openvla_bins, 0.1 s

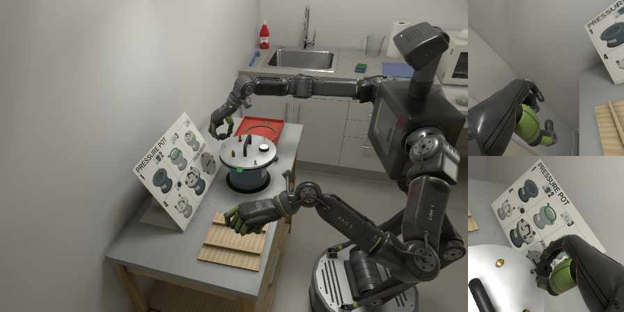R -47 -84 1308, 5 81 59, -97 18 -17, 28, tips 15 24 124, 24 66 125, 6 68 126, -10 43 56, -22 42 51. L 15 208 889, -40 77 50, 91 27 31, 24, tips 17 -20 106, 17 -74 108, 6 -44 74, -10 -40 66, -22 -39 59. Base. Camera 910, -5 -81 -59

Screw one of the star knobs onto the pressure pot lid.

129 133 130 128 128 128 36 128 128 128 128 128 128 128 128 128 128 128 128 128 128 128 128 128 128 128 128 128 65 128 128 128 128 128 128 128 128 128 128 128 128 128 128 128 128 128 128
